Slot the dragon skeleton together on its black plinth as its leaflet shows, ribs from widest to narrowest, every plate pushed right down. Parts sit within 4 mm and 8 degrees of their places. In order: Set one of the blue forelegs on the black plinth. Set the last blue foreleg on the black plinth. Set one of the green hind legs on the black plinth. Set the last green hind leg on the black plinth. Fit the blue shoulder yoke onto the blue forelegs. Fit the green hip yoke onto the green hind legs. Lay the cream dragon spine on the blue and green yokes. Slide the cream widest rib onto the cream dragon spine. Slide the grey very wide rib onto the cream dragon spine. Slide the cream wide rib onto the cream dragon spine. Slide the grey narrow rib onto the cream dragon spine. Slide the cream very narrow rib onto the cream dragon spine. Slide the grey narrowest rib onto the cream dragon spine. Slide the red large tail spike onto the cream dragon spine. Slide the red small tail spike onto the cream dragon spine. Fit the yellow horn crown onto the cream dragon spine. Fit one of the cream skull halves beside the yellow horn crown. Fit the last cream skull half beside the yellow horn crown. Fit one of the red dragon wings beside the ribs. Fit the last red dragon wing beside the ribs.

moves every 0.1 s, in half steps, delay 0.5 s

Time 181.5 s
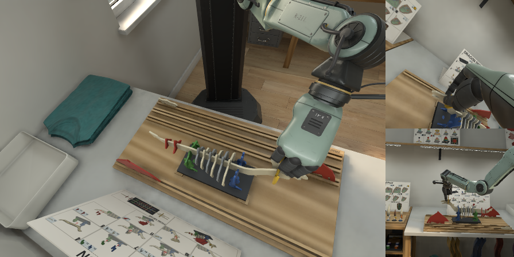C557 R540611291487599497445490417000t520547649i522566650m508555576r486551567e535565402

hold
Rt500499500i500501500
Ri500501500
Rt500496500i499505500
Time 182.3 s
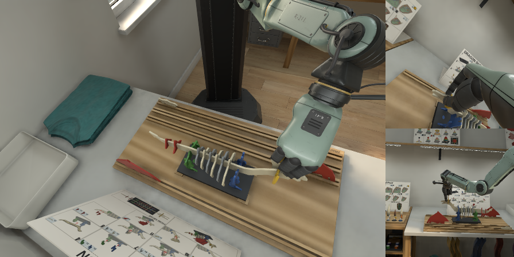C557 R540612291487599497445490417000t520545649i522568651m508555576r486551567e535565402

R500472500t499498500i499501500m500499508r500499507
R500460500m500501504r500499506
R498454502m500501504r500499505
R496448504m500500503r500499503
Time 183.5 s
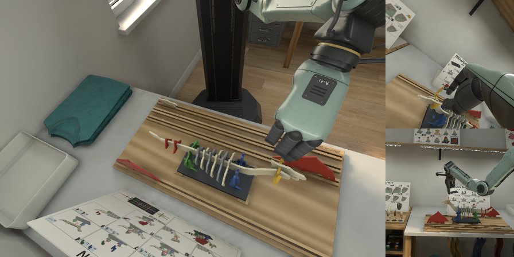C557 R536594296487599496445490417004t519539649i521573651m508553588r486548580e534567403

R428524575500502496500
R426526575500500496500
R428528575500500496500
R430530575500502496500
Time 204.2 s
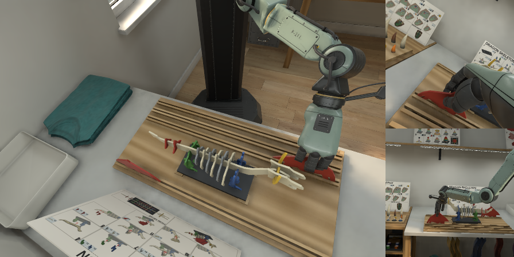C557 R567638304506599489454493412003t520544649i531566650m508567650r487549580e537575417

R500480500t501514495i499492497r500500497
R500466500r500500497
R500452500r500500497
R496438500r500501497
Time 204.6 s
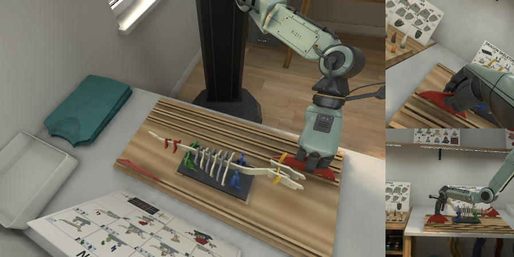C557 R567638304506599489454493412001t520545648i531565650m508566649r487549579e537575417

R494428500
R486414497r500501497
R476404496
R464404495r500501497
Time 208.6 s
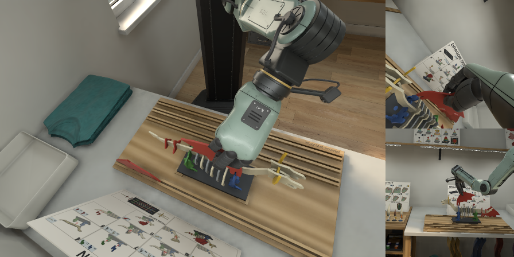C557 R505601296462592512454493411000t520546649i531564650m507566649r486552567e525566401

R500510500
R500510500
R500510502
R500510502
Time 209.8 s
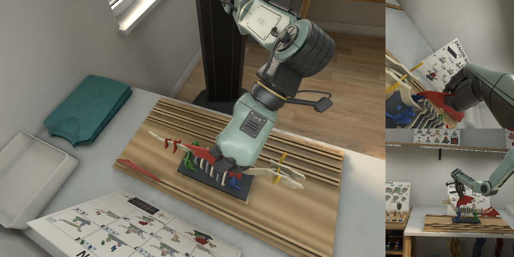C557 R505608296462592512454493411000t520546649i531564650m507566649r486552567e525567402

hold
Rt502507498i499495499m500497499
R500500500t500500501i500499500m500499500
Rt500499500i500501500m500501500
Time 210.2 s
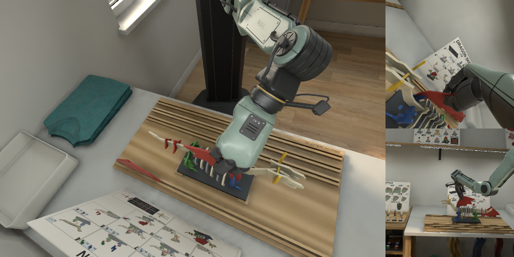C557 R505610296462592512454493411000t520546648i531564650m507566649r486552567e525568402

hold
Rt500500499i500501499m500501499
Rt500499500i500501500m500502500
Rt500495500i500506500m500505500r500500501
Rt501494500i500509500m500506500r500498506
Rt501496500i500507500r500497508
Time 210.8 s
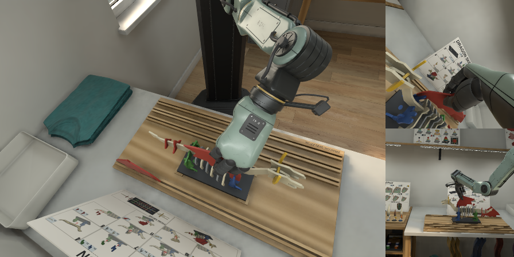C557 R505610296462592512454493411003t519544649i531565650m508566650r486552567e525568402

R500496500i500503500r500497508
R500490500r500499506
R500480500r500500505
R500466500
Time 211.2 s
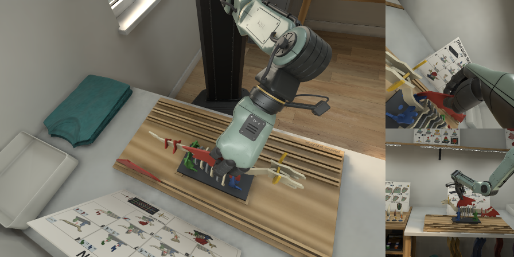C557 R505610296462592512454493411009t519541649i531569650m508570649r486551567e525568402

R500458502
R494454502
R482456503
R453466509498500496500
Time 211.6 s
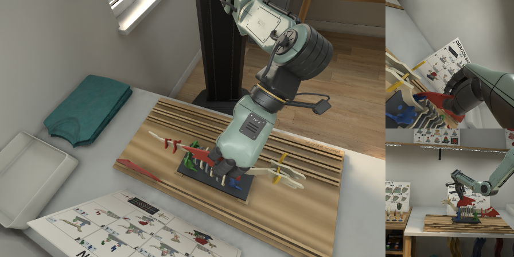C557 R505609296462592512454493411016t520538649i531574650m508573649r487548577e525568402

R427482515497500492500
R408498519495500490500
R400506519493500487500
R398516520493500483500
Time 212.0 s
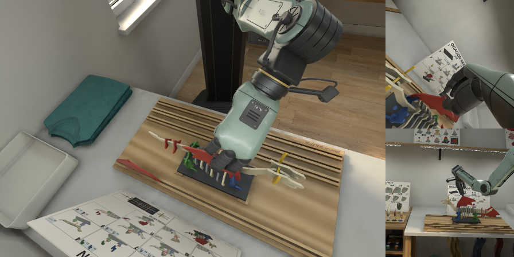C557 R504599296462592512454492411016t520538649i531574650m508573649r486549579e525567401

R398520520491498481500
R400528521490498479500
R400530521488500477500
R402534521488500477500
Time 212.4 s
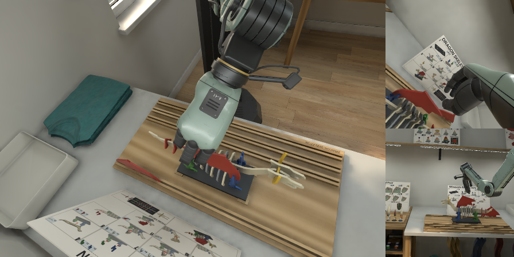C557 R488596299468594509454493412016t520538649i531574650m508573649r486549579e517569404

R404538519488498479500
R406542519489498481500
R410548517491500483500
R421552516491500487500
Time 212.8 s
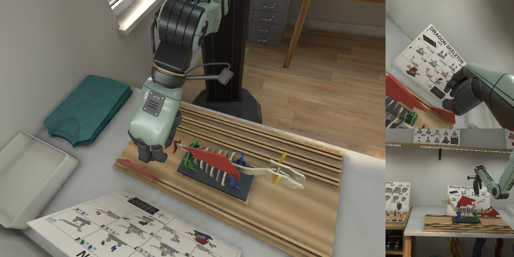C557 R466602303483599502454494411016t520538649i531574650m508573649r486549580e505573410

R433554515493500489500
R453554510496500494500
R471548506496500496500
R488536501
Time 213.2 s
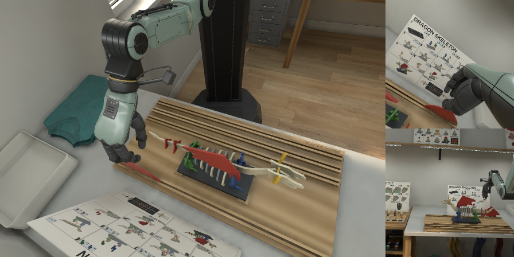C557 R446610307499600494454494411016t520538649i531574650m508573649r486549580e494573415

R498522500
hold
R502502500
hold
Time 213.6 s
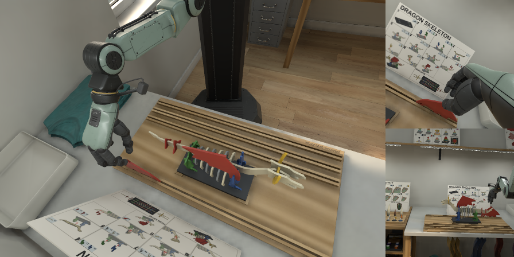C557 R433622310507599490454495411016t520538649i531574650m508573649r486549580e486572416

hold
R500506500
R500514498
R500520498500500502500
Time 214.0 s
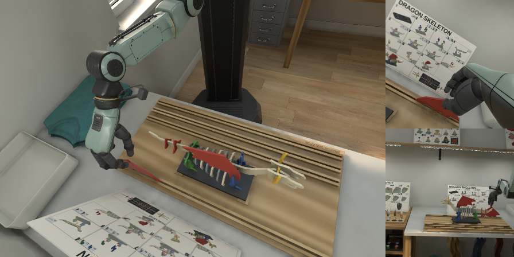C557 R432626310508599489454494412016t520538649i531574650m508573649r486549580e485572417

R500526500
R500530500
R500530500
R500526500
R502522500t500502500i500498500m501499500
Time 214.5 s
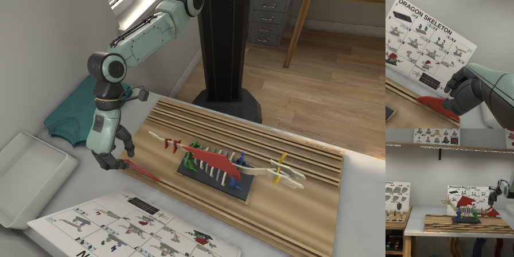C557 R432628309508599489454494412016t520538649i531574650m508573649r486549580e485572417

R500516500t500505500i500495500m501496500
R500508500
R500504502t499505500i500495500m500496500
Rt499504500i500495500m500496500
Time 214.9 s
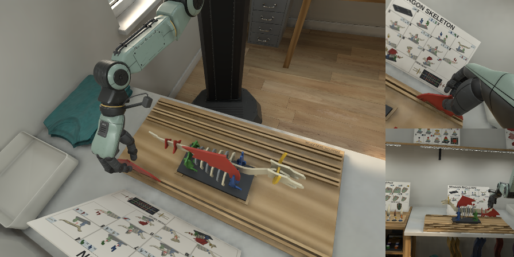C557 R432634309507599489454494412016t520538649i531574650m508573649r486549580e485571416

R500500500t500504500i500495500m500496500
Rt500505500i500495500m500496501
Rt500500499i500499499m500498500
Rt501507498i499496499m499498499r500500499
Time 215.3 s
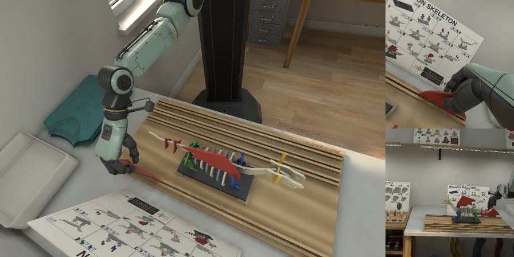C557 R432638309507599489454494412009t520542649i531570650m509570649r486549580e484571416

Rt501513495i498494497m499496497r500500497
Rt502517494i498492497m499494496r500500496
R500498500
R500490500r500500497
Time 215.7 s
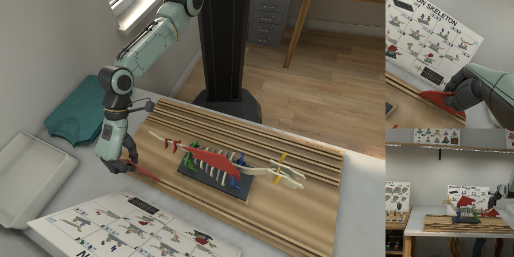C557 R432638309507599489454493412002t519545649i531565651m509567650r486549580e484571416

R500478500t502515495r500500497
R500466500r500500497
R502454500i498492497r500501497
R502448500r500501497
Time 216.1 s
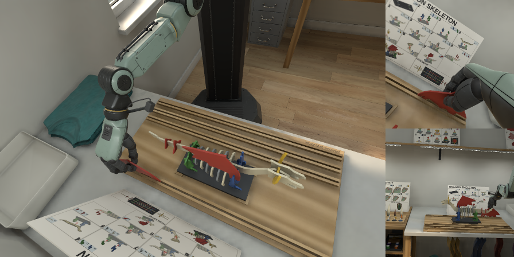C557 R432638309507599489454493412000t519546648i531565650m508566649r487549577e484571416

R504444500
R514430499r500501497
R528418500
R544414499
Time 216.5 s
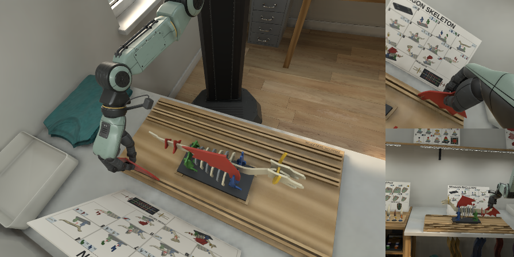C557 R432634309507599489454493412000t519546648i531565650m508566649r487549573e485572416

R558416500r500502499
R568420499
R574428500
R580436500
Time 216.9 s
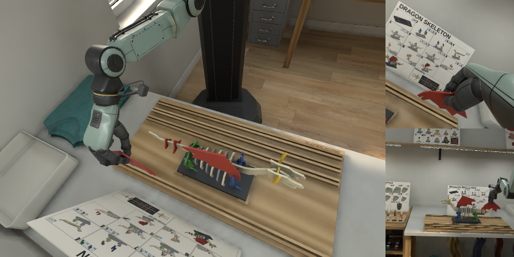C557 R434621309506599489454493412000t519546648i530565650m508566649r486550570e486572417

R586440500
R590444499502500500500
R594450499504500504500
R598458499507500511500
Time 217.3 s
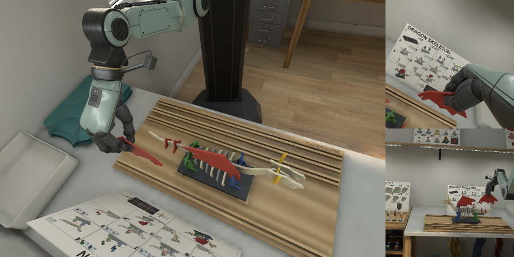C557 R445602309506599488454493412000t519546648i530565650m508566649r486552568e491574417

R602464498511500517500
R607472496514500521500
R609484496516500525500
R609502496516500527500
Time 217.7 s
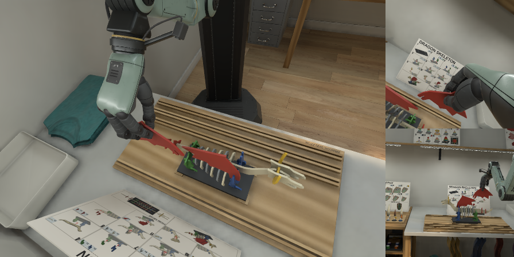C557 R464588310506599489453493412000t519546648i530565650m508566649r486552568e497575416

R605520496516498525500
R584546498512498521500
R558566500509500515500
R530568500505500508500
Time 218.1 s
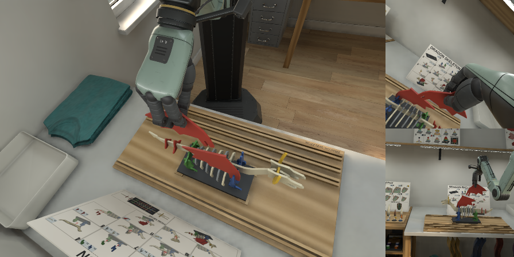C557 R485580310494600495454493412000t519546648i530565650m508566649r486552568e508574412

R510556499502500504500
R502540500
R500524502t501515495
R500510502
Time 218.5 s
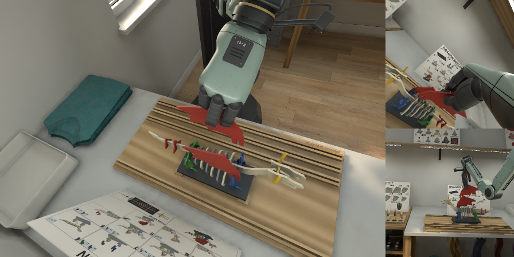C557 R506585310475597506455494411000t519546648i530565650m508566649r486552568e522573410

R500502500
hold
hold
hold
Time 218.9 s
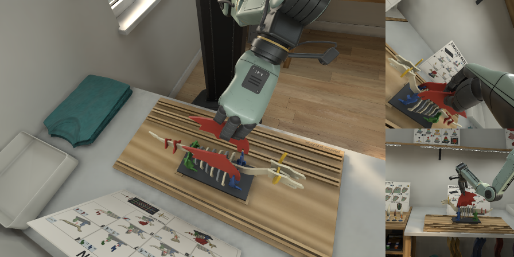C557 R510597310470595509455494411000t519546648i530565650m508566649r486552568e524575413

R500500502
R498504504498500500500
R498508504
R498510502
R500510500
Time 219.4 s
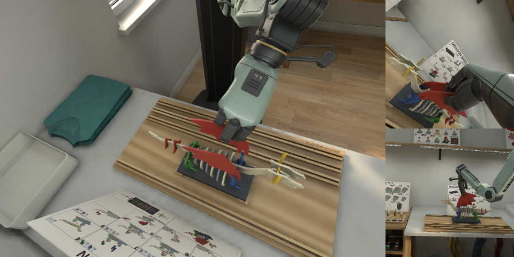C557 R510599310471595508455494411000t519546648i530565650m508566649r486552568e524575414

R500510500
R502510500
R500510502
R500510502
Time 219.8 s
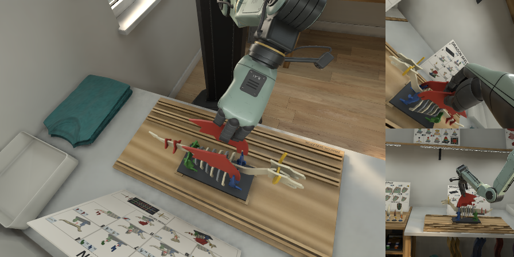C557 R510600310471595508455493411000t519546648i530565650m508566649r486552568e523576415

R500510500
R502510500498500502500
R502510500
R500510500500500500500
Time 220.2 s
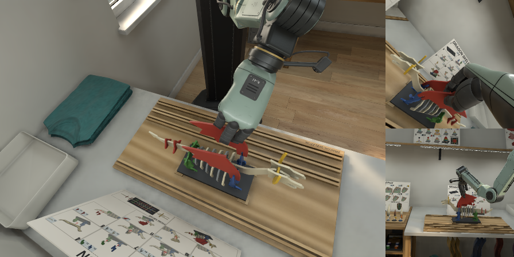C557 R510602310471595508455493411000t519546648i530565650m508566649r486552568e523576415

R500508500
R500510500
R500510500
R500510500
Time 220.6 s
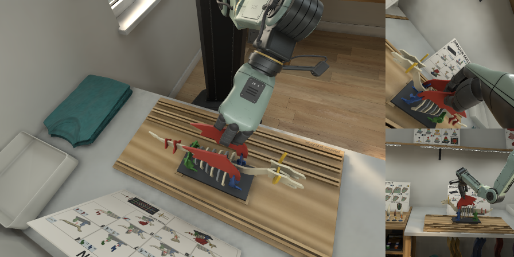C557 R510605310470595507455492411000t519546648i530565650m508566649r486552568e523577416

R502510500
R502510500
R500510500
R500510500
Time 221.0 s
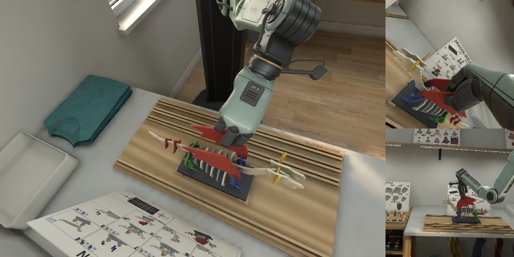C557 R510607310470595507455493411000t519546648i530565650m508566649r486552568e523577417

R500510500
R500508500
hold
hold
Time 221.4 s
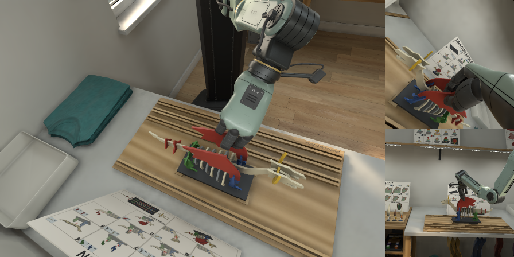C557 R510609310470595507455493411000t519546648i530565650m508566649r486552568e523577417

hold
Rt501508498i499495499m500496499
R500502500t500501500i500499500m500499500
Rt500499500i500501500m500501500
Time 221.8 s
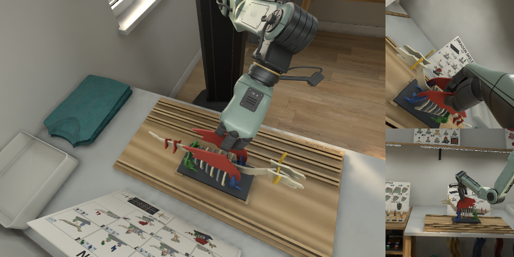C557 R510611310470595507455492411000t518546648i530565650m508566649r486552568e523577418

hold
R502502500t500500499i500501499m500501499
Rt500499500i500502500m500502500
Rt500496500i500505500m500505500
R500498500t501494500i500508500m500506500r500498505
R500488500i500506500m500504500r500497508
R500476500t501498500r500497508
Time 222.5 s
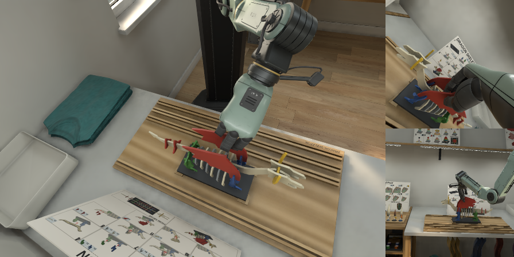C557 R510611310470595507455493411003t518544649i530566650m508567649r486552568e523577418

R500462500r500499506
R500448500t500498500i500502500m500502501r500499504
R500434500t500495500i500505500m500506501
R500426500t500491500i500508500m500509500r500500502
